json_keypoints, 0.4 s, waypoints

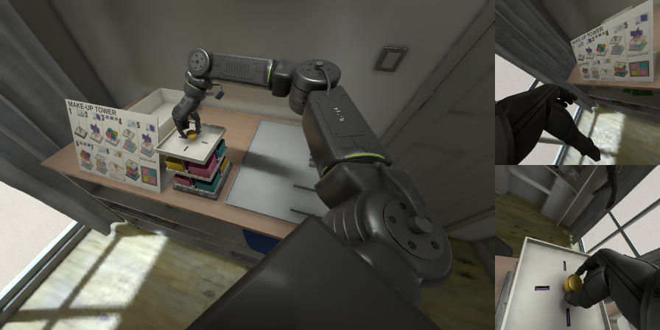R 572 -168 242, 0 -1 -100, 1 100 -1, 18, tips 13 18 105, 13 59 106, 5 37 62, -8 34 55, -18 33 50. L 504 265 305, 0 0 -100, -100 0 0, 81, tips 13 10 103, 18 -89 104, 3 -90 105, -11 -90 102, -24 -88 86. Base. Head -38 49. Camera 116 -47 582, 52 -40 -75, -61 -79 0
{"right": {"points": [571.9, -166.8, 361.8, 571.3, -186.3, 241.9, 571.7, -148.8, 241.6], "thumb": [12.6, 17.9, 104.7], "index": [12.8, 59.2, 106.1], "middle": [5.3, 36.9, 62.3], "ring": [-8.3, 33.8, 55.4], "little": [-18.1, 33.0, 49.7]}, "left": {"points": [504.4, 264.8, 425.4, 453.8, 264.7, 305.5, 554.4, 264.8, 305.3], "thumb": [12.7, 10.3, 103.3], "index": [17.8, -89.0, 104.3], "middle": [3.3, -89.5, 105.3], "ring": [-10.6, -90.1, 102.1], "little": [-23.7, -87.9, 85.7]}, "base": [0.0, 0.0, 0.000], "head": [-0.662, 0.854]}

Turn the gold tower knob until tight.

{"right": {"points": [571.0, -167.1, 361.2, 562.6, -174.3, 241.2, 578.6, -161.7, 241.1], "thumb": [14.2, 36.0, 99.6], "index": [15.0, 40.0, 99.6], "middle": [5.4, 37.0, 58.3], "ring": [-8.3, 33.8, 52.4], "little": [-17.1, 33.0, 47.7]}, "left": {"points": [504.2, 264.5, 425.6, 453.7, 264.4, 305.7, 554.3, 264.5, 305.5]}, "base": [0.1, 0.0, 0.000], "head": [-0.660, 0.853]}
